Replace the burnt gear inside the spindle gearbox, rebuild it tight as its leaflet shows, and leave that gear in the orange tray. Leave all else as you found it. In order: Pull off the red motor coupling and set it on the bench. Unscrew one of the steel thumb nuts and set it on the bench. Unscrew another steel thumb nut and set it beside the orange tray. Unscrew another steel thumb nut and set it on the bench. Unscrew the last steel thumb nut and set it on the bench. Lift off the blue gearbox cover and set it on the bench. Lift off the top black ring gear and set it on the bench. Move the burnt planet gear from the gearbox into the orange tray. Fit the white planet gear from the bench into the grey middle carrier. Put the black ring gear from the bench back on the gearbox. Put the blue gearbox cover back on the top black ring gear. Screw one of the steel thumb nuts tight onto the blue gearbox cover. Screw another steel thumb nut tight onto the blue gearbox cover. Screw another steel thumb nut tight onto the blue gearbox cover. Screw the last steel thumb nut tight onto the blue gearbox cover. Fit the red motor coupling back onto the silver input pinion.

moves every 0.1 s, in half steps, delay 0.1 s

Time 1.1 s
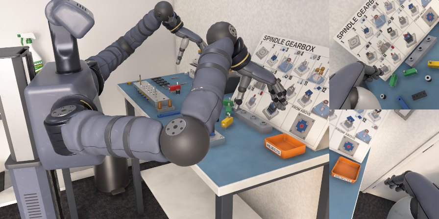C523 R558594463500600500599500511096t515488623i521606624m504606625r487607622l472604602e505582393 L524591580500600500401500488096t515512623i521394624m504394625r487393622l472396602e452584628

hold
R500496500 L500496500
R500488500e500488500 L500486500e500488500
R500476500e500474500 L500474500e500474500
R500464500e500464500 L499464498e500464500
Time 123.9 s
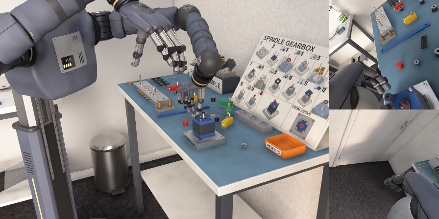C523 R494553430500600500587500451096t515488623i521606624m504606625r487607622l472604602e410540405 L520621523500600500552500415023t515472624i524435626m506434626r490459566l479461560e520549572

hold
Lt500498500i500503500m500502500
L500498500500496500500t500495500i500506500m500506500
L500498500500492500500i500506500
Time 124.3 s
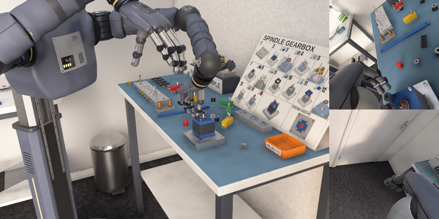C523 R494553430500600500587500451096t515488623i521606624m504606625r487607622l472604602e410540405 L520622523500600500552500415020t515471624i524436626m506435626r490459566l479461560e520549572

L501500502500490500500t500495500i500507500m500506500
L501500502500480500500t500496500i500507500m500506500
L500500500500464500500t500498500i500507499m500506499
L500500500500434500500t500498499i499503499m500502499e501506530
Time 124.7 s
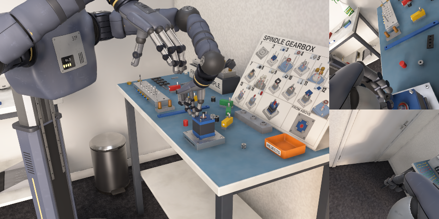C523 R494553430500600500587500451096t515488623i521606624m504606625r487607622l472604602e410540405 L520621523500600501563501423009t515467625i524443627m506442626r490459566l479461560e520550573

L502500499499408498500t501493498i499504498m500502498r500500499l500500499
L503500501499396498500t502488496i498505497m500503497r500500497l500500497e500508567
L501500502498394501500m500505498l501500497
Re500498500 L498500501498392501500i498507498m499506498r500500497e490500587
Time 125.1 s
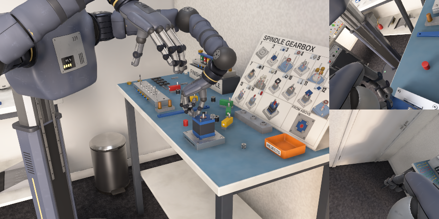C523 R494553430500600500587500451096t515488623i521606624m504606625r487607622l472604602e410540405 L520621523500600501598500481007t514464624i524444626m507442625r490459564l479461558e520552583

L498498501500392500500i498507498r500500497l501499497
L500498500500394500500e478496596
L500500500499394498500r500500497l500500498
Re500502500 L500500500499396498500r500499497l500500498e469482585
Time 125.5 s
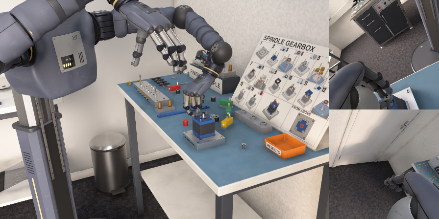C523 R494553431500600500587500451096t515488623i521606624m504606625r487607622l472604602e410540405 L520621523500600501580499559006t515465624i524444626m506443625r490459560l479460555e517552602

L500500500497398499500
L500500500498416501500e476468546
L500500500500434500500r500499498l500499498
L500500500500444500500
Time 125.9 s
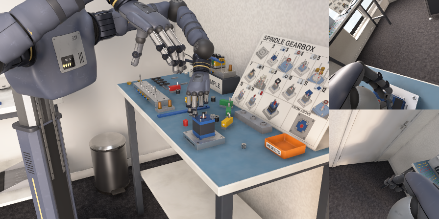C523 R494553431500600500587500451096t515488623i521606624m504606625r487607622l472604602e410540405 L520621523500600501524500597006t514465624i524444626m506443625r490459558l479460553e511547617

L500500500500446500500
L498500501500446500500e491500517
L498500501500446500500t503490497r499499499l500499499e492526518
L500500500500444500500e495540512
